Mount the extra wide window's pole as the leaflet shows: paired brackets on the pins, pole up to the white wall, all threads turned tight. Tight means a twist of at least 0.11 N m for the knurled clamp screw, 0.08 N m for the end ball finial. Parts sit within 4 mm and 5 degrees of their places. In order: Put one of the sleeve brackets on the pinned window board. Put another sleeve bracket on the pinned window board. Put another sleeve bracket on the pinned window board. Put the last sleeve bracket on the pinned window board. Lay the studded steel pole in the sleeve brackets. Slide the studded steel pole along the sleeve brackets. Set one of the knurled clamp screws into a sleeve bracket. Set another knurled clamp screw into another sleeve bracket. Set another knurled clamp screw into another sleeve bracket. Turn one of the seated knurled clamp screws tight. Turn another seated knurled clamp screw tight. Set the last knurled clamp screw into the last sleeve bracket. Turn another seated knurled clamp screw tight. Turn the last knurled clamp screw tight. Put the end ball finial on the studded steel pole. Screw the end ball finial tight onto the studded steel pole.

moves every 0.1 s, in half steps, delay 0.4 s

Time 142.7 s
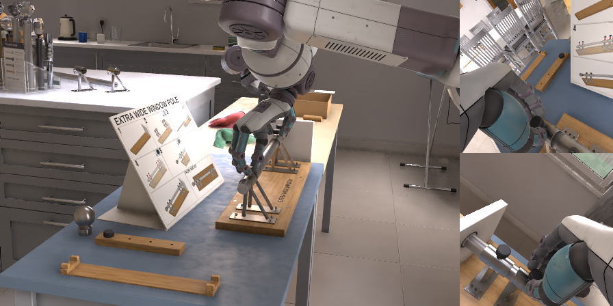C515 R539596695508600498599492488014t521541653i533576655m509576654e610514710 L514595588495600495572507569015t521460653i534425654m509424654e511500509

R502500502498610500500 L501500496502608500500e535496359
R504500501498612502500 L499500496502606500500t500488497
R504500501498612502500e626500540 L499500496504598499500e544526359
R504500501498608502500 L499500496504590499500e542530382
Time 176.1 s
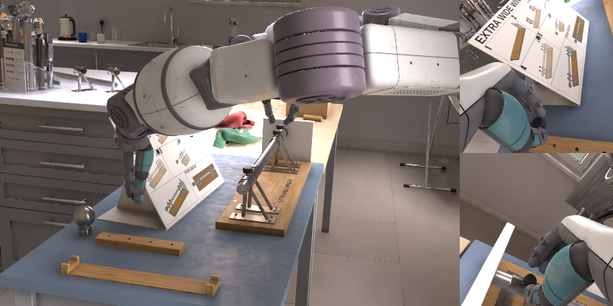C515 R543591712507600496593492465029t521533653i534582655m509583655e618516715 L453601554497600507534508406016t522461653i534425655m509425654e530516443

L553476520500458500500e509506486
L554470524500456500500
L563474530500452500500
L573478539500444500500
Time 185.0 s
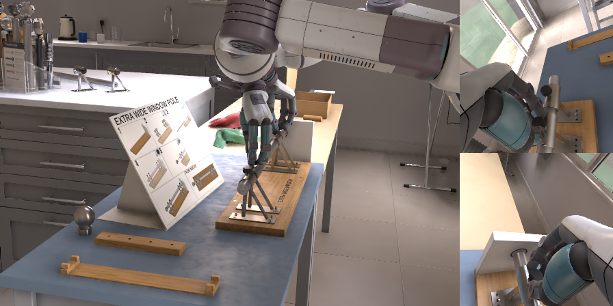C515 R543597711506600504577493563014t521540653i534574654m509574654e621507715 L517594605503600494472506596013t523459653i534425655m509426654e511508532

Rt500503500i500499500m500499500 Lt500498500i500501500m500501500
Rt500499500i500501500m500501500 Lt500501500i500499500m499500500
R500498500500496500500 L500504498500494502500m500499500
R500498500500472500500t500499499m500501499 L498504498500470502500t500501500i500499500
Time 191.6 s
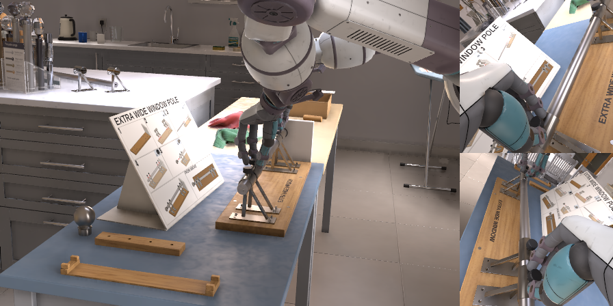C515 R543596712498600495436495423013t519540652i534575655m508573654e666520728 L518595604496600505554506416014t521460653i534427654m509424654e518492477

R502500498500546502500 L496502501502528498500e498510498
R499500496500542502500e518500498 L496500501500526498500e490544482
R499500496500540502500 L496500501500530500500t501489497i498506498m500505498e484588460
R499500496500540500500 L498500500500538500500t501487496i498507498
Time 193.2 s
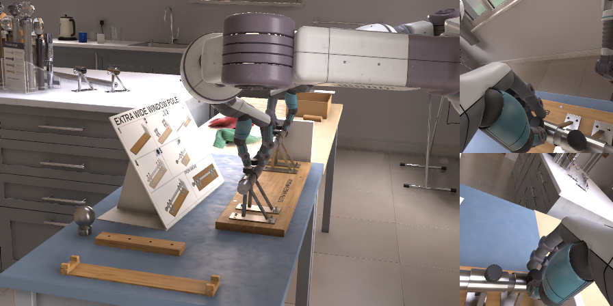C515 R544596711496600503427495568013t520540653i534575655m508573654e672516728 L517595604505600505411507454014t521460653i534427655m509425655e510520487

R496500499503612495500 L503502504496610503500e508470602
R496500499501610496500e387500463 L503502506496608503500e513450589
R496500501501596496500e409478461 L503502504497598505500e514446573
R496500501501578496500e423458462 L505500503497582505500e517436558
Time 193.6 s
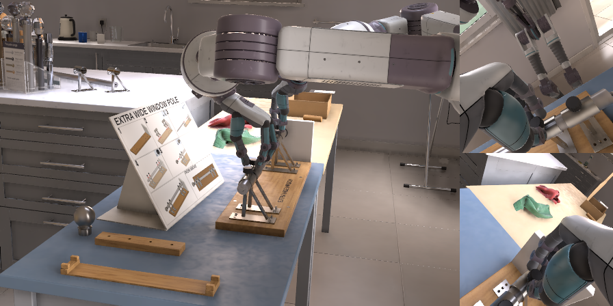C515 R544596711499600505492495600013t520540653i534575655m508572654e648512725 L517595604507600501405507531014t521460653i534427655m509425655e508520512

R498500500501548496500e450466473 L502500500497550505500e514450538
R498498500502520498500
L500500500498504502500
Rt504511497m501497499
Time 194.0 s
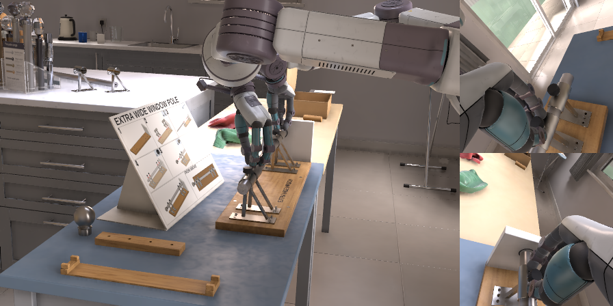C515 R543596711504600504562495578013t520540653i534575655m508573654e626510718 L517595605505600496451506587014t521460653i534427655m509425655e510511529

Rt503507498i499494498m501499499 Lt499489497i498506498m499504498
Rt501503500i500498500m500499500 Lt500496499i499502499m500502499
Rt499500500i500501500m499500500 Lt500501500i500499500m500499500
Rt500499500m499500500
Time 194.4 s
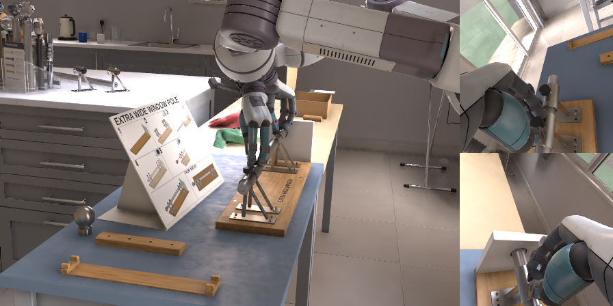C515 R543596711506600504577493563013t520540653i534575655m508573654e620506715 L517595605503600494471506596014t522460653i534427655m509425655e511505533

R500502500500498500500m500501500 L500502500500496502500t500501500i500499500m500499500
R500502500500476500500t501499500i500501500 L500502500500474502500m500499500e498502490
R500500500500446500500t501498500i500503500m500503500 L498500500500446502500t500502500i500498500m500497500
R502500500500418500500t501494500i499506500m500508500e555478520 L496500499500416500500t500506500i500493500m500495500e490516461
R502500500498400500500m501509500 L497500496500398500500i499492499e489516443
R504498499498392502500t501497500i500503500 L497498496500390500500t500502500e489514423
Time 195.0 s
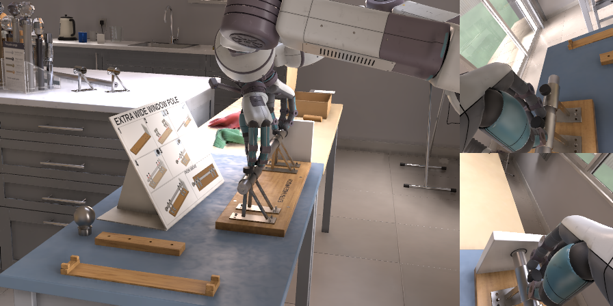C515 R543596711506600504577493564016t520539653i534577655m508574654e620506715 L517595605503600494471506595018t522462653i534425655m509424655e511505533

R506498497498390502500m501502500e624520541 L497498496500388500500i499499500e490512408
R506498499500390502500t500501500i500499500m500499500 L497500496502388500500i500501500e495506391
R504502501500392502500t500501500 L499500496502388500500e501500380
R502498502499396504500e643550525 L499498496502388500500
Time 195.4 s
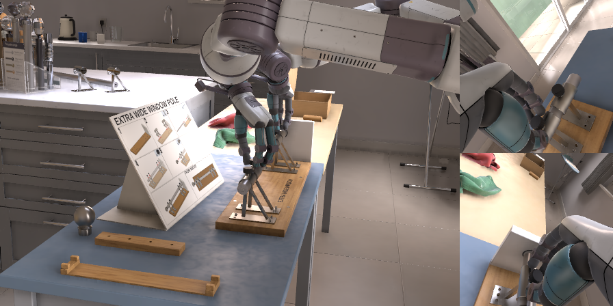C515 R543597711504600505535493593027t521534653i534582655m508581654e630502718 L517595605505600496426506568027t522467653i534419655m509419655e510508526

R504500501496400503500 L499500494502388500500e513518361
R505500505496408503500 L499500494504388499500e522508361
R501498504497418505500 L501498496504390499500e528476382
R500500502496430503500e563534500 L502496498504398501500e532442414
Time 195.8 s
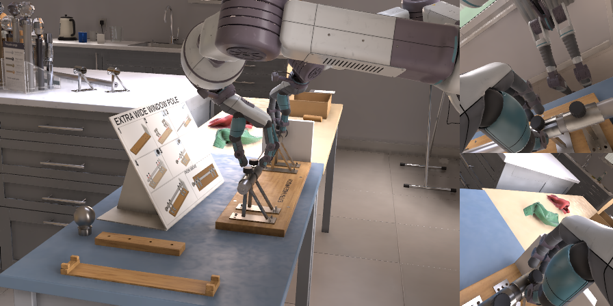C515 R543596711499600506460494591028t521534653i534582655m509582654e655505725 L517595605505600500400505495028t522466653i534418654m509418655e509509506

R501498504496438503500 L502498500504410501500e532418447
R503504506496448501500 L504502499502426502500e528412478
R499498506498456502500 L502496502502440502500e526404507
R498502502498460502500 L504500499502454502500t500499500e524402530
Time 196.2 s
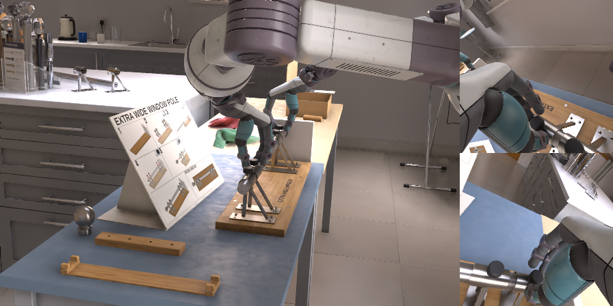C515 R543597711496600504416495553027t521534653i534582655m509582654e676512728 L517595604504600504427506432028t522466653i534418654m509418655e513507482

R498500502498460500500 L502498498502466502500e525404544
R498500502498460500500 L502498498500474502500e523420544
R498500502498460500500 L500500500500480502500e517444535
R500502502498458500500 L502502500498482500500e510468520
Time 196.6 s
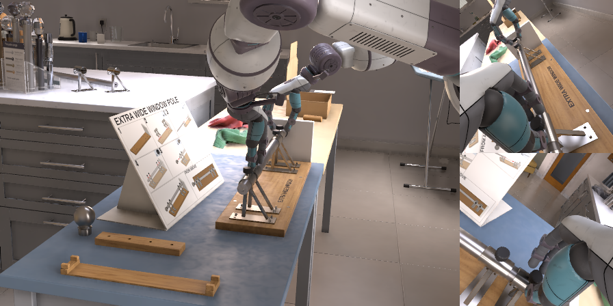C515 R544596711494600501401494510027t521534653i534582655m509582654e682515728 L517595604501600506483506402028t522466653i534418654m509418655e519490477

R498498502500454500500 L502500498498482500500e505486505
R500500500500450500500 L502500500500474500500e491534467
R498498498500446500500 L500500502500462500500
R498502500500438498500 L500502498500448500500
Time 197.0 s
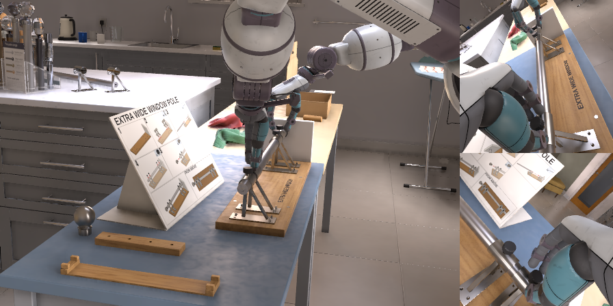C515 R544597711494600498402494482027t521534653i534582655m509582654e681516728 L518595604499600508503508400027t522466653i534418654m509418655e523475485

R496500501500426498500 L498498498500436500500e474620448
R498502500500414498500 L498498500502424502500
R496502503500404498500 L501498504502414502500e474562534
R498506502500396498500 L503502504500406502500e472526577
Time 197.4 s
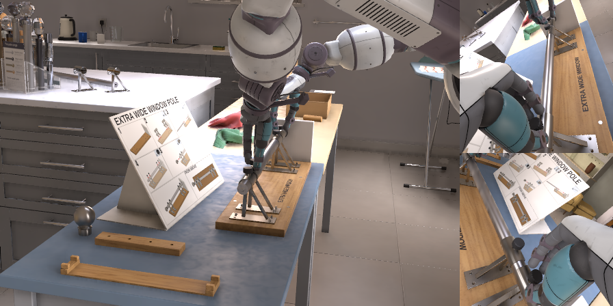C515 R544596711494600496414493450027t521534653i534581655m509582654e676518728 L518595604499600506522506403027t522466653i534418654m509418655e521481480

R496500503500392498500e366508479 L503500506498400502500
R498504500501390496500e362498470 L503504504498394500500
R494498499502388498500e368484463 L501496506498390502500
R497506496503388495500e380486460 L502506502496388501500e485506652
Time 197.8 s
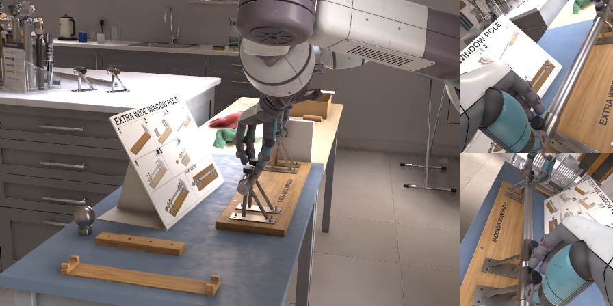C515 R544596711497600494456493410027t521534653i534581655m509582654e660521728 L518595604496600505568507427027t522466653i534418654m509418655e516500476

R498502498504390497500e401482462 L503504504494388499500e493512640
R498498500504396497500t500502500i500496499m500497500 L503498506494394499500t500497500i500502500m500503500e507488629
R500498500506408497500t500504500i500494499m500495500 L505502503496408499500t500495500i500504500m500506500e515468605
R500496500506430497500i500494500m500495500 L502498502496430501500e517460578
